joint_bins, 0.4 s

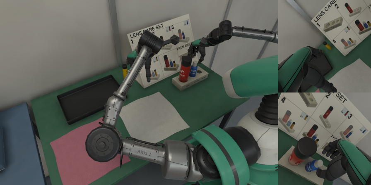R joints 133 45 -95 107 81 -75 55, 582 -105 145, 0 0 -100, 99 15 0, 46, tips 15 16 124, 21 77 125, 4 77 125, -12 77 122, -28 79 109. L joints 122 62 -66 114 82 -97 49, 521 227 221, 0 0 -100, -100 0 0, 96, tips 15 12 123, 21 -106 124, 4 -106 125, -13 -107 122, -28 -104 102. Torso joints 114. Base. Camera -33 470 707, 65 -26 -71, -40 -92 -3

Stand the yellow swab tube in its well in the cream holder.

128 128 128 128 128 128 128 123 128 128 128 128 128 128 128 128 128 128 128 128 128 128 128 120 117 122 109 113 137 123 224 128 119 129 128 137 129 128 138 128 128 138 128 128 135 131 128 128 128 128
